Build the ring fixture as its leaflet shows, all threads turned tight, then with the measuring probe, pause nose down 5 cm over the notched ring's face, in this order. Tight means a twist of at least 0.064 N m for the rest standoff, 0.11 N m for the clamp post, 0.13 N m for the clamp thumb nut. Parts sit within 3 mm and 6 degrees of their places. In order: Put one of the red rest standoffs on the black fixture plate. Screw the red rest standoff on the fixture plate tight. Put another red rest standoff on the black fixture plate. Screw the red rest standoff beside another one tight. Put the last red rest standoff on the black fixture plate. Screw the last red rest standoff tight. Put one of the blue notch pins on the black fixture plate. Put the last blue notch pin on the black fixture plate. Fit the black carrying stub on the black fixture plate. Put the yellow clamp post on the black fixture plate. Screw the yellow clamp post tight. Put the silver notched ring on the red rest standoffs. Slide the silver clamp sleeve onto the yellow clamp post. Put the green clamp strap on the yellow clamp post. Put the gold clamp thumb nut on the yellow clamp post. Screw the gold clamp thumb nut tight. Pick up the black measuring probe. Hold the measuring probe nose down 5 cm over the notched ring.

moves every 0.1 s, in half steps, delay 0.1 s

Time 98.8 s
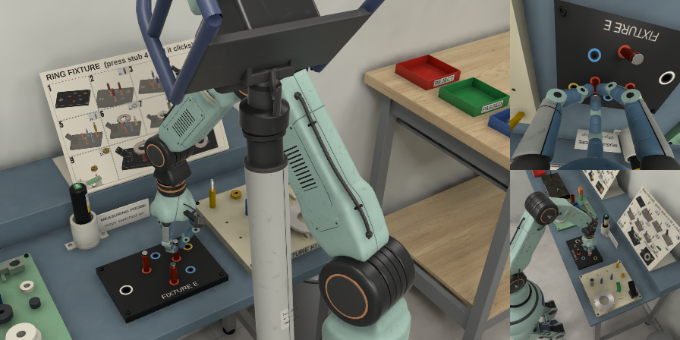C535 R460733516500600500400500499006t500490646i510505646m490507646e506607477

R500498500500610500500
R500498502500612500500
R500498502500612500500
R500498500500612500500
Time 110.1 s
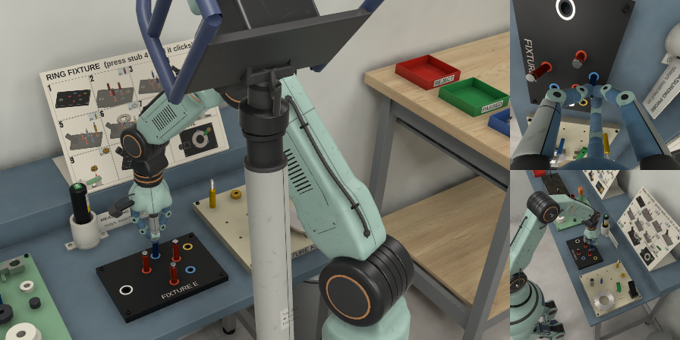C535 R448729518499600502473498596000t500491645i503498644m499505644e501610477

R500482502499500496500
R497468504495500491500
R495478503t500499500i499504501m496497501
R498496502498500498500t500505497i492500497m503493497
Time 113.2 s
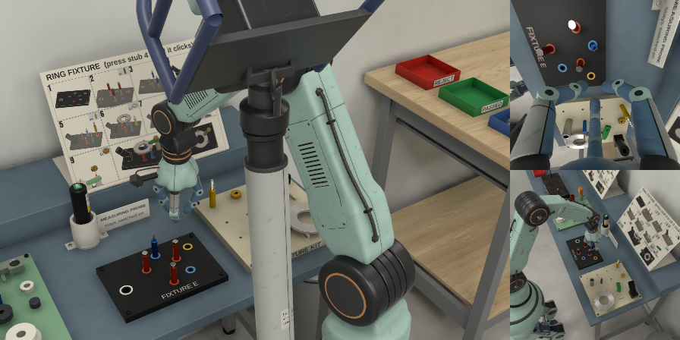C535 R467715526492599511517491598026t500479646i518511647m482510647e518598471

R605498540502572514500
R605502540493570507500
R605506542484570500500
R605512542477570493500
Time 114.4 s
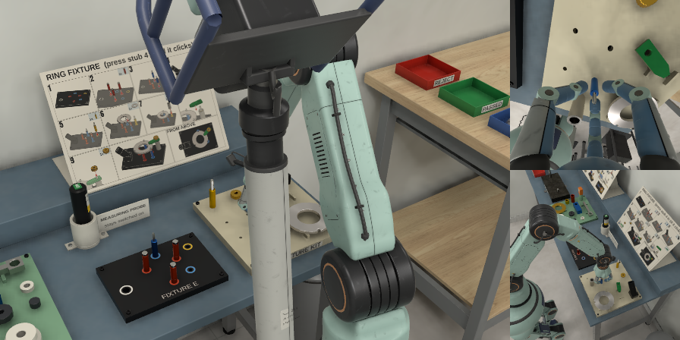C535 R509732541500600500590499543026t500479646i518511647m482510647e526604486

hold
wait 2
R498502498t500505500i496497500m505497499
hold
Rt500505500i496497500m505497500
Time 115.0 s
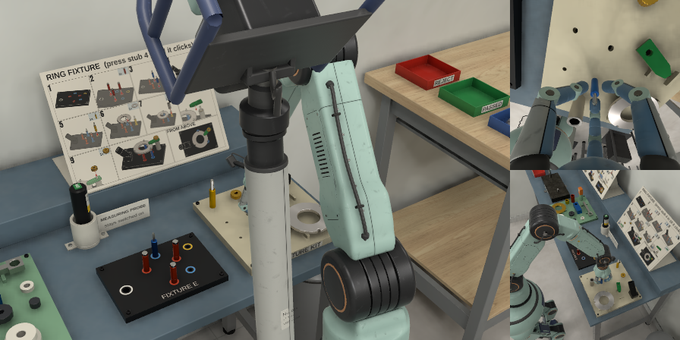C535 R509732541500600501590499543019t500483646i516509647m485509646e526604486

Rt500505500i495498500m504498500
Rt500505500i495498500m504498500
Rt500505500i495498500m505497500
Rt500501499i499499499m501499499
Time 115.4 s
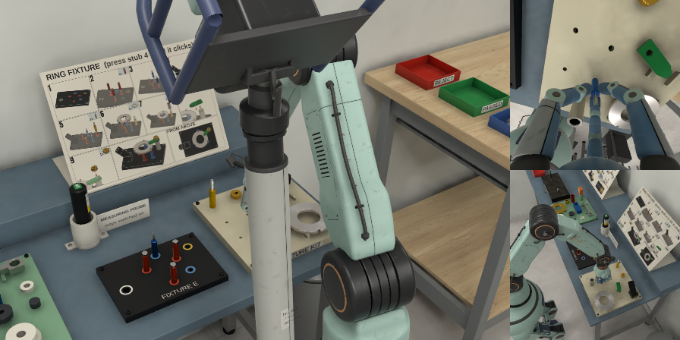C535 R509732541500600501590499543011t500487647i512507647m488507647e526604486

Rt500506497i491495495m509495495
R500502500t500512493i484491489m516491489
R500500500t500516491i480488486m520488486
R500488500i481489487
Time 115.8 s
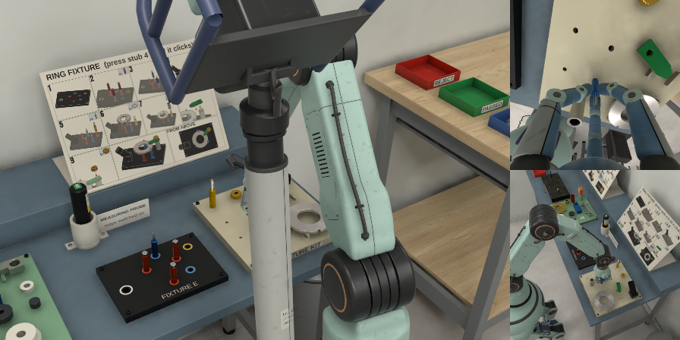C535 R509732541500600501590499543008t500488646i511506646m490506646e526604486

R498476498m519489487
R489462490t500514492
R473454476
R446460454
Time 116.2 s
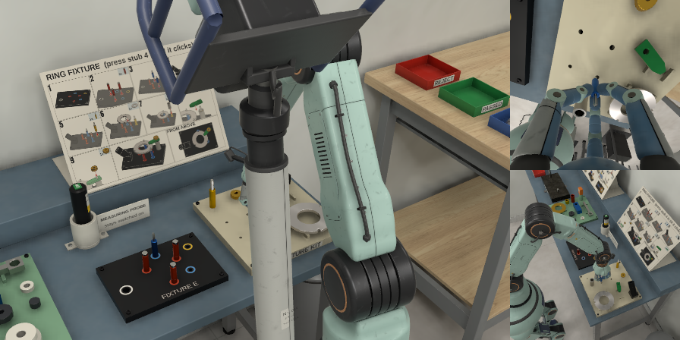C535 R506724539500600501590499543008t500489646i511506646m490506646e527600481

R423472434
R410484424
R410492422
R408498422498500502500
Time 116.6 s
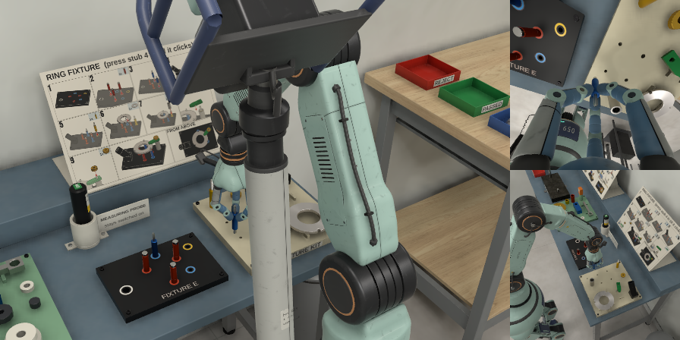C535 R487720523501600501590499543008t500489646i511506646m490506646e523597472

R410506422
R417520429
R434532442
R462536468
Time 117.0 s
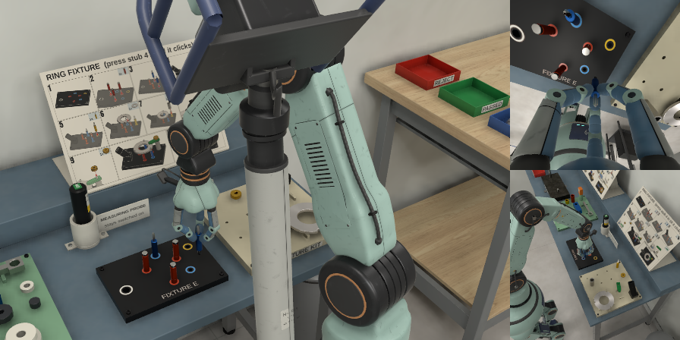C535 R470724508501600501590499543008t500489646i511506646m490506646e516598469

R487532490
R498518500
hold
hold
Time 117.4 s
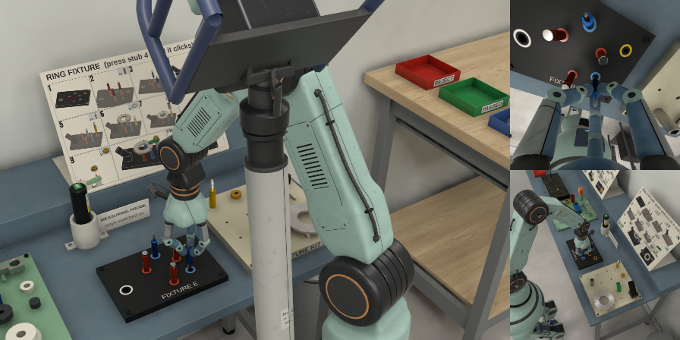C535 R468728507500600500590500543008t500489646i511506646m490506646e513600471

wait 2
R500502500
R502506500500500498500
R502506500
R500506500
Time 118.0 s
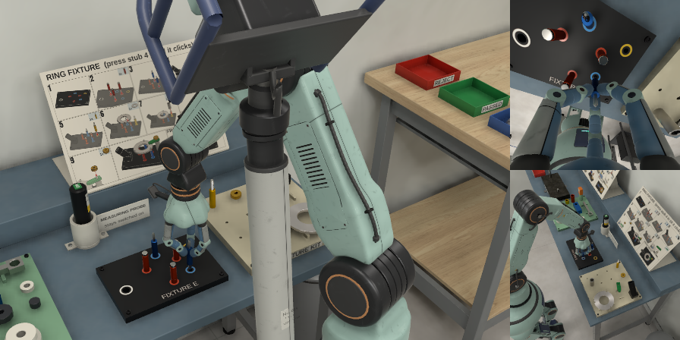C535 R469729507501600500590499543008t500489646i511506646m490506646e512600471

R500508500
R500510500
R500514500
R500516500
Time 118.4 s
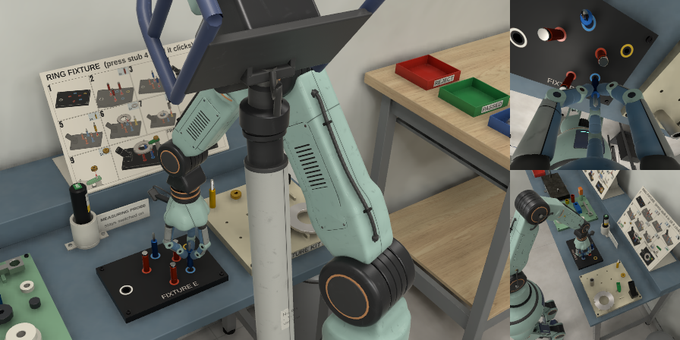C535 R469731507501600500590499543008t500489646i511506646m490506646e511601472

R500514500
R500510500
R500506500
hold
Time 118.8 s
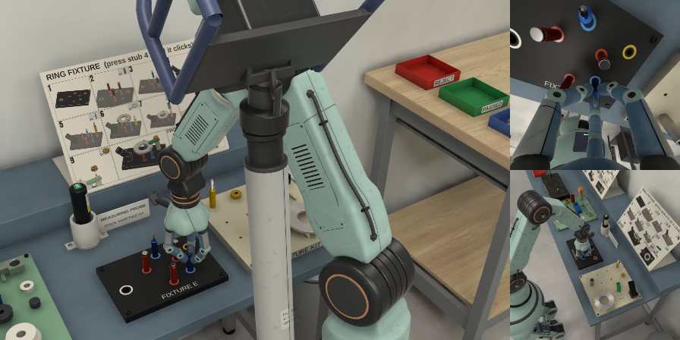C535 R469733507501600501590499543007t500489646i511506646m490506646e510602473

hold
Rt500507497i490495495m510494495
Rt500499500i499500500m501500500
Rt500498500i502501500m498501500
Rt500496500i503502500m497502500
Rt500493500i506503500m494503500
Rt500493500i506504500m493504500
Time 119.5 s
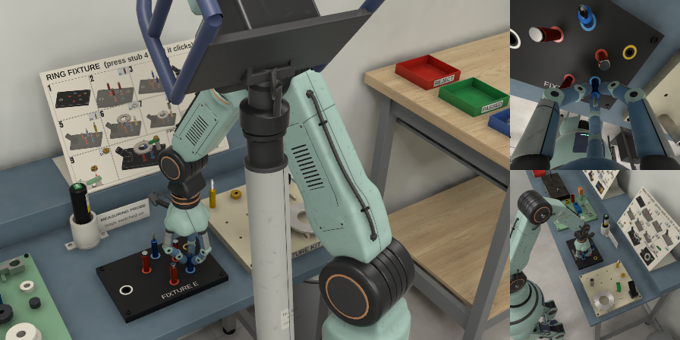C535 R469734507501600500590499543016t500484646i514508646m486508646e510603473

Ri504503500m495503500
Ri502501500m498501500
R500494500
R500486500t500500501
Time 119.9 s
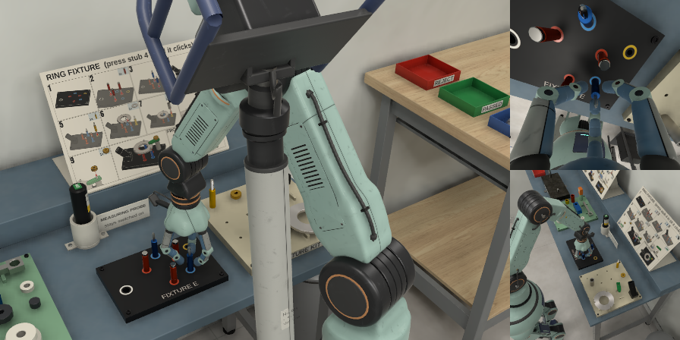C535 R469733507501600500590499543026t500479646i518510646m482511646e510602473

R500480500
R500476500
R500480500
hold
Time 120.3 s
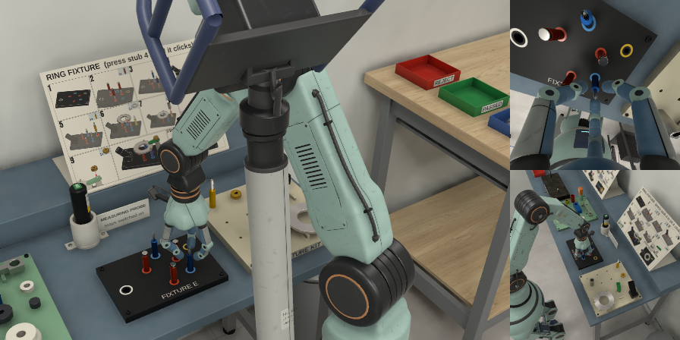C535 R469729507501600500590499543026t500479647i518510646m482510646e512600471

hold
hold
R500486500t500488500i510506501m489506501
R502466502500496500500t500482500i516509501m484509501
R506438511504476501500i514508500m486508500
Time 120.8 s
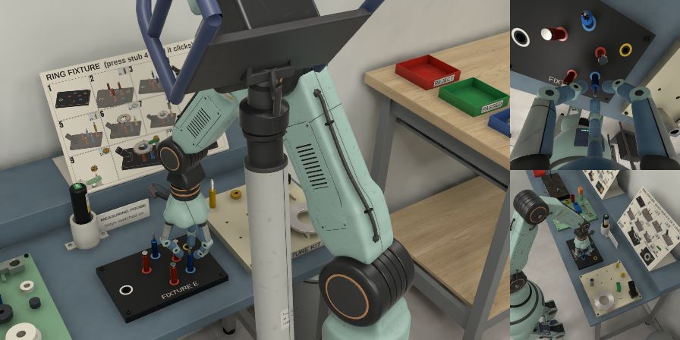C535 R469726507501600500590499544037t500473647i522513647m477513647e514599469

R517418525508454501500
R532414547512430502500
R545424567516412500500
R555444583520404499500
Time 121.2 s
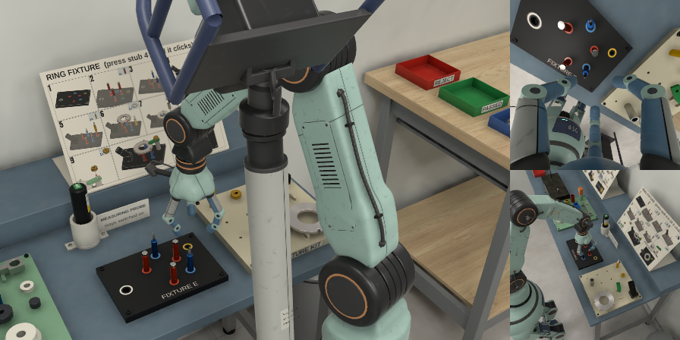C535 R474710515498600507565496576061t500461647i533519646m467519647e526593462

R561462594523402495500
R564476598524402491500
R564486600524404487500
R566496601521404483500
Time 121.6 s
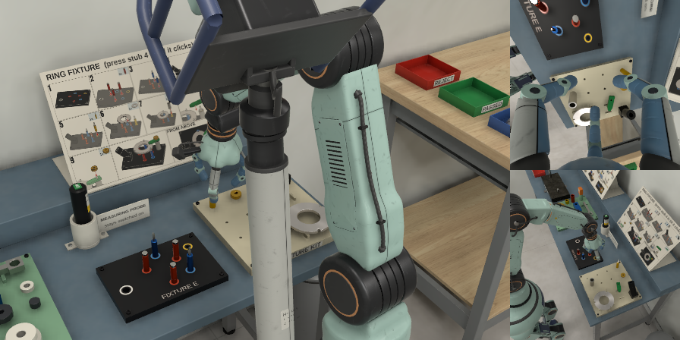C535 R487702535491598520497480598062t500461647i534519646m466519647e531592463

R566502603517404480500
R564508602511404477500
R564514602506404475500
R564524602498404473500
